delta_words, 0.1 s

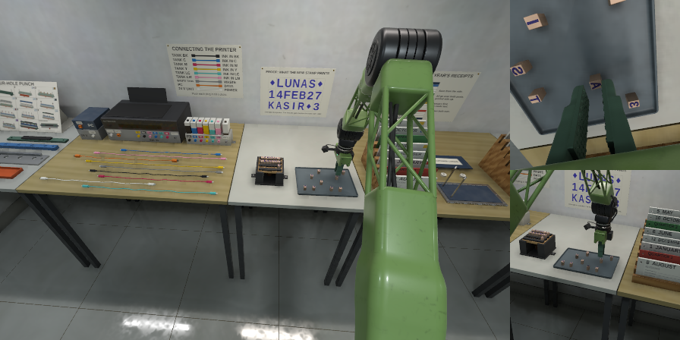R 391 755 871, 0 100 0, 6 0 100, 17. Base. Camera 794, 0 64 77, 100 0 0

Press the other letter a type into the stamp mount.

R left 1 B500500500
